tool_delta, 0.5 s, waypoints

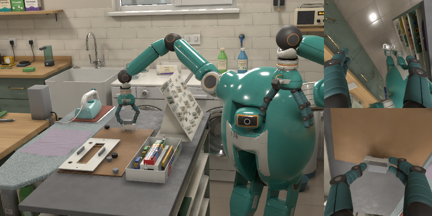R -211 691 1975, -1 100 -1, -100 -1 -5, 50, tips 0 -35 146, 12 32 146, -12 32 147. L 348 405 1131, 0 100 0, -72 0 69, 126, tips 0 75 145, 12 -74 147, -12 -74 147. Base. Camera 1647, -1 30 95, 100 5 0

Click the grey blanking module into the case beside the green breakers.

R500500504500500500472t500518496i500485498m500485498 L500500500
